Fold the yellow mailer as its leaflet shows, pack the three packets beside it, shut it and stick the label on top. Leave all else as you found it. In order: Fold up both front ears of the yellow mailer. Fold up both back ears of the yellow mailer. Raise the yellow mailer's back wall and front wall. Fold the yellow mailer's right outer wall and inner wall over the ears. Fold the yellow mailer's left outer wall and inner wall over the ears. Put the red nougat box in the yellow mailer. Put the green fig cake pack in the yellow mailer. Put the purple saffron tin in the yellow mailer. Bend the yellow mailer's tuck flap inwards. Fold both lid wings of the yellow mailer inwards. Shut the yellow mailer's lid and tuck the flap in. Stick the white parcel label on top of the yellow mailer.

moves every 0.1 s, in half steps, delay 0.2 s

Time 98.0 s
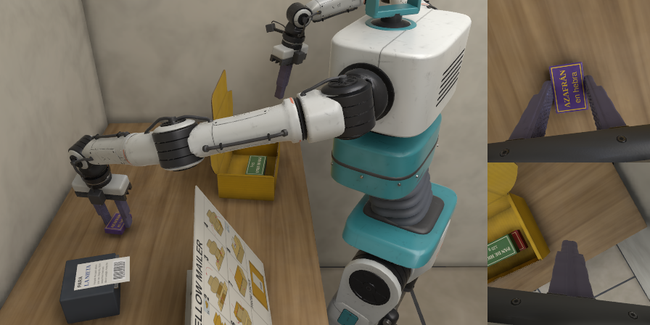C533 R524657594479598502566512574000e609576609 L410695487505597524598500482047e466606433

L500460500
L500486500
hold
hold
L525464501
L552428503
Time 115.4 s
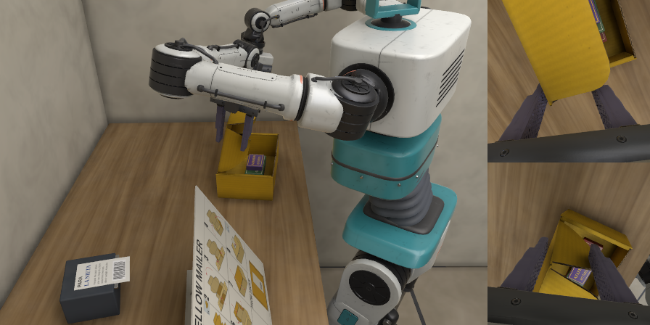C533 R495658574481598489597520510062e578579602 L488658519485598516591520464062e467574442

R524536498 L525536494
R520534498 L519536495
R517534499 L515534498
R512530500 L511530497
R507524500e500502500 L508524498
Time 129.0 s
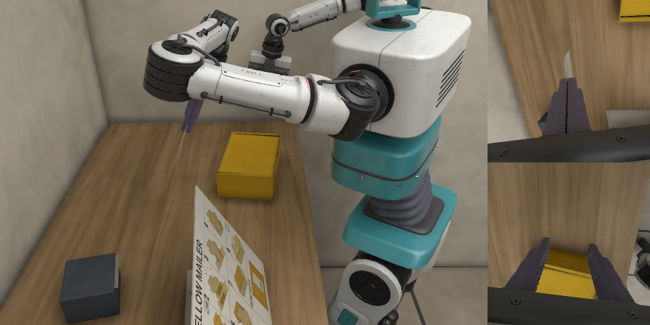C533 R509666595482598496597518486056e594581608 L461634502462593500593538497000e468567430

L568532609502510501500
L567538606502508501500e533516611
L564546599503508499500e540520604
L560552590e544528594
L552548576502506501500e542528577
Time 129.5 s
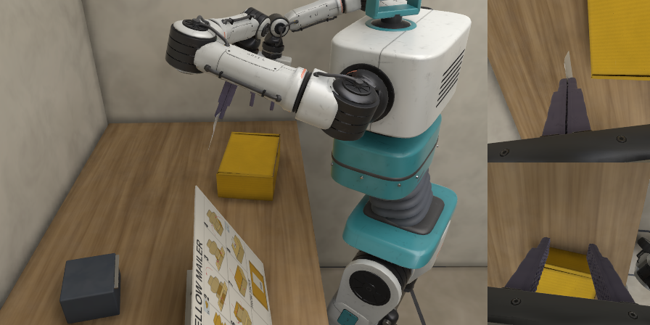C533 R509666595482598496597518486056e594581608 L482643536463593504592538489000e476571469

L539544559
L520544533
L505546510
L505542499
L516536496
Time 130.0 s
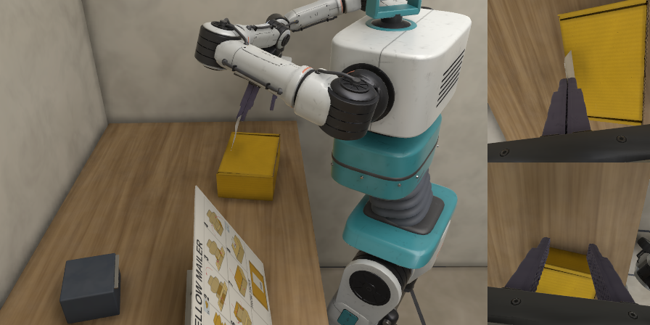C533 R510666595482598496597518486056e594581608 L492655551462593505592538486000e484577483

L537540492
L553544490
L552544492
L541542494e514518515
L529536494e512512512
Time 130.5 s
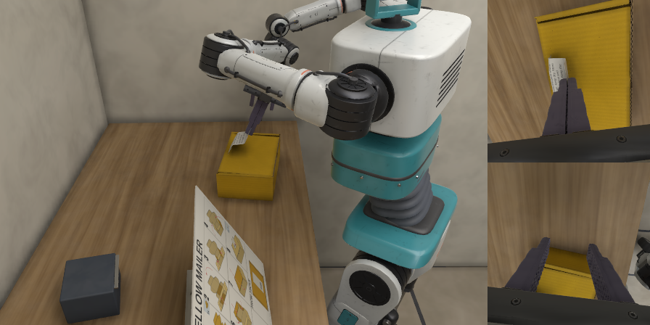C533 R509666595482598496597518486056e594581608 L500666550462593505592538486000e486584486

L521528496501500498540
L514518497
hold
L497506501498500499500
L496502500
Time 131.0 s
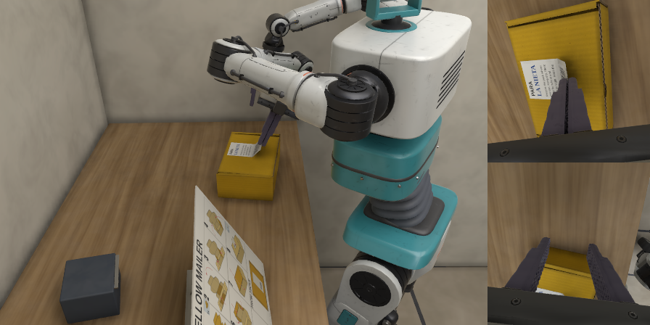C533 R510666595481598496597518486056e594582608 L508674549462592506591538487001e489587490

L500498500
hold
hold
hold
L526492495
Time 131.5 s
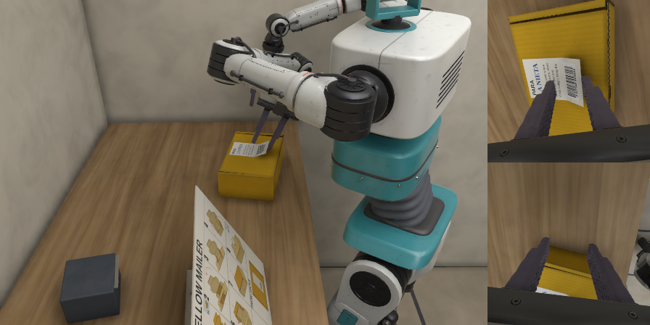C533 R510666595482598496597518486056e594582608 L508675549463593506592538486040e489588490

L547486491500500496486
L525490497496500476500
L485498502491500457500
L454508507493500454500
L448518508495500462500
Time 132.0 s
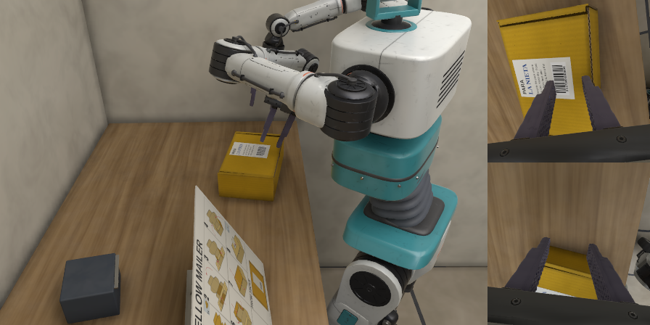C533 R510666595481598496597518485056e594582608 L513673548474597503595526485036e485589486

L451524508498500480500
L458528507500500493500
L475528503
L492524502e502502501
L499512502e502498501
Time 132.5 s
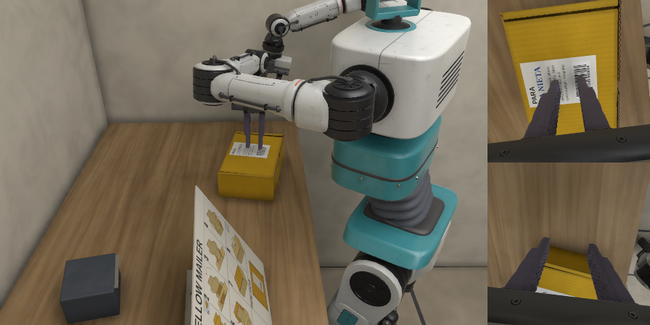C533 R510666595482598496597518486056e594582608 L501678550498600500599502485026e480596480

hold
L500496500
L500484500500500500540
L501482503500500500540
L502488501500500500540
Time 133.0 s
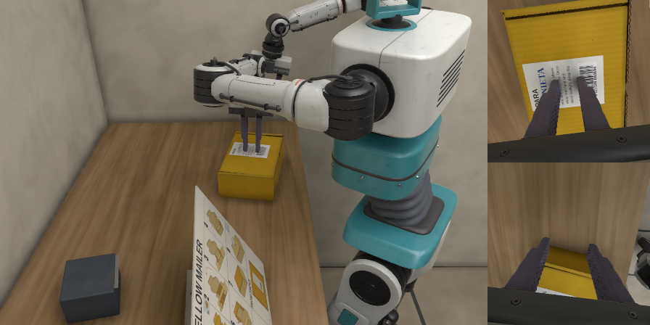C533 R509666595482598495597518485056e594582608 L500680550497600500599503485026e480596479

L500498500500500500540
L500502500500500500540
L500506500500500500522
L500508500
L501514498
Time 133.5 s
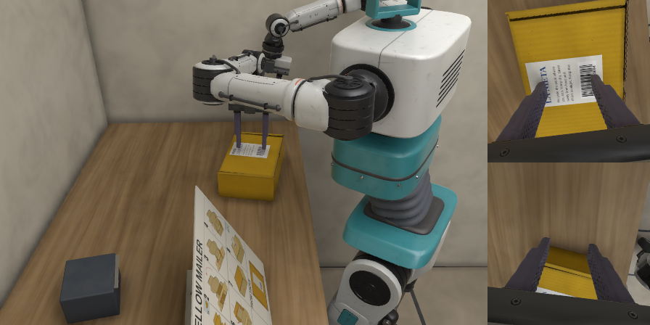C533 R509666595482598496597518486056e594581608 L500678550497600500599503485066e480595480

L501518498
L500512500
hold
hold
L499480502
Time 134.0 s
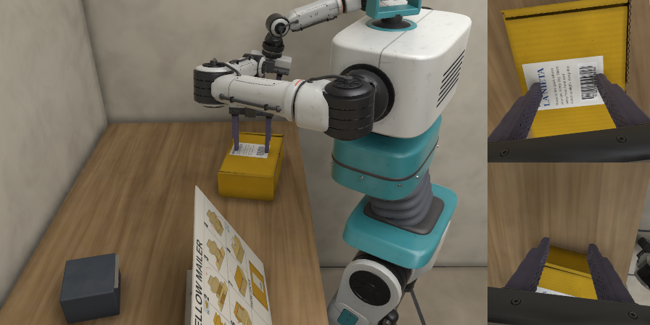C533 R510666595481598496597518486056e594581608 L500680550497600500599503485082e480597480

L501454494
L505442454
Re500498500 L509448412e455458431
L511454397
L509458403
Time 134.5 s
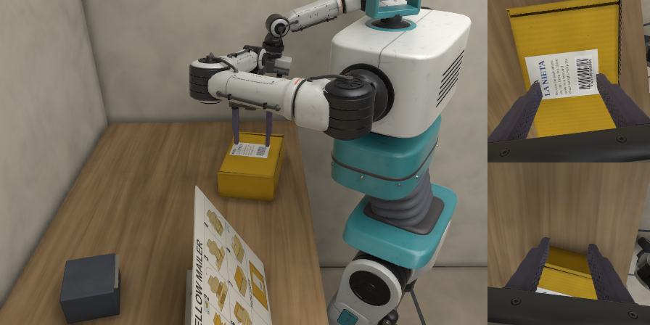C533 R510666595482598495597518485056e594581608 L501672546497600501599503485082e477592476

L507466422
L506476443
L504488470
hold
L501500498
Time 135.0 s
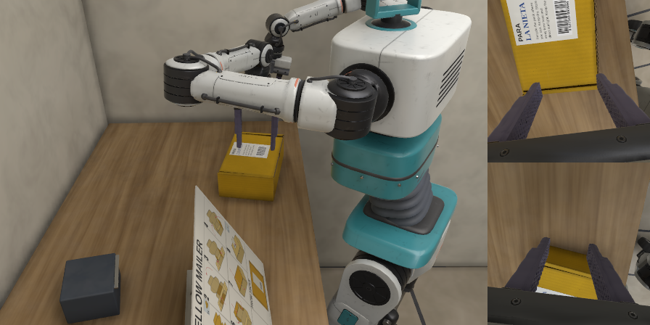C533 R509666595482598495597518486056e594581608 L503662523497600501599503485082e469585457

hold
hold
hold
hold
hold
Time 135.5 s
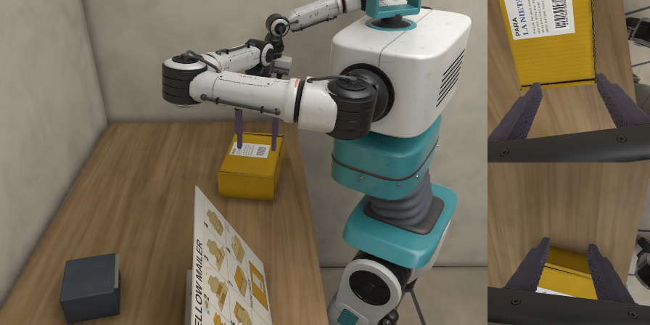C533 R509666595482598496597518486056e594581608 L504661522497600500599503485082e468585457

hold
hold
hold
hold
hold
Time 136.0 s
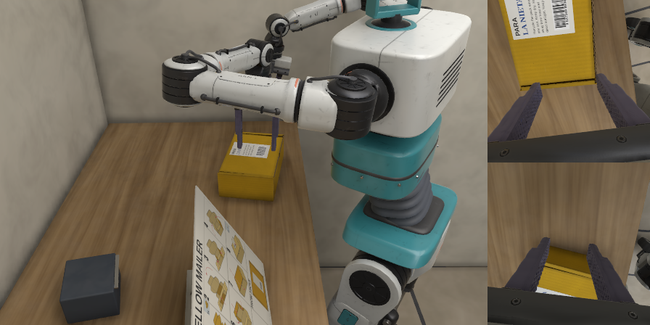C533 R509666595482598496597518486056e594581608 L504662522497600500599503485082e468585457

done
